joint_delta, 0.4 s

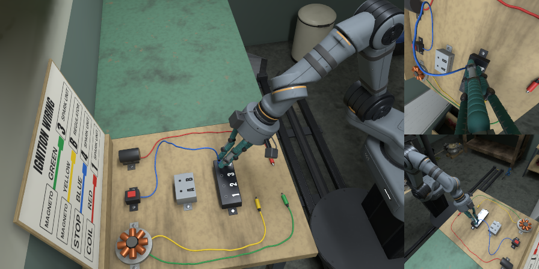R joints 51 -66 10 116 -25 29 52, 593 -46 52, 52 0 -86, -43 -86 -27, 14. Torso joints 578. Base. Camera 693 509 870, -5 -63 -78, -99 14 -5

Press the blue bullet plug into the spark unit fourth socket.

R499503518502506490500493 T499 B500500500
